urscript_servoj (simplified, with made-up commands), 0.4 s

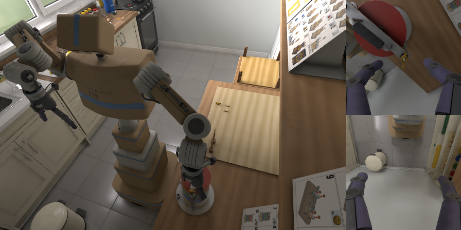R joints 154 -13 -124 72 -64 73 83, 345 -29 393, 0 0 -100, 0 100 0, 126, tips 0 -74 146, 0 74 147. L joints 135 12 124 76 56 52 47, 392 536 266, 0 0 -100, 66 75 0, 74, tips 0 45 146, 0 -45 146. Torso joints 574. Base. Camera 660 604 957, -62 -26 -74, -32 95 -7
right: servoj([2.6808, -0.2351, -2.1561, 1.2524, -1.1148, 1.2728, 1.4542])
right: rq_move(0)
right: set_thumb([0.000, -0.074, 0.146])
right: set_index([0.000, 0.074, 0.147])
left: servoj([2.3553, 0.2145, 2.1593, 1.3321, 0.9758, 0.9093, 0.8175])
left: rq_move(105)
left: set_thumb([0.000, 0.045, 0.146])
left: set_index([0.000, -0.045, 0.146])
set_torso([0.574])
set_base([0.000, 0.000, 0.0000])

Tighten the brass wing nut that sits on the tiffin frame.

left: servoj([2.3798, 0.1818, 2.2266, 1.3760, 0.8847, 0.9187, 1.0590])
left: rq_move(94)
left: set_thumb([0.000, 0.048, 0.146])
left: set_index([0.000, -0.048, 0.147])
